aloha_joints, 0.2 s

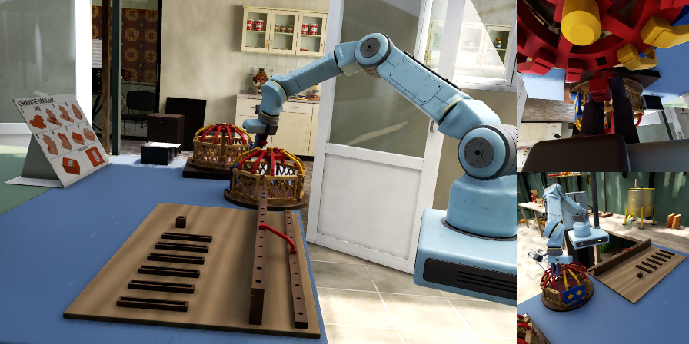R joints 36 56 27 67 -52 51 -158, 715 -295 166, 30 -21 -93, 57 82 0, 9. Torso joints 574. Base. Camera 188 1093 393, 35 -91 -21, -93 -37 7
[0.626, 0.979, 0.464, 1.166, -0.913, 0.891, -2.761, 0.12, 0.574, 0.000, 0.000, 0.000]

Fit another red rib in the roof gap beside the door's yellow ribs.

[0.621, 0.997, 0.465, 1.138, -0.907, 0.910, -2.773, 0.00, 0.574, 0.000, 0.000, 0.000]
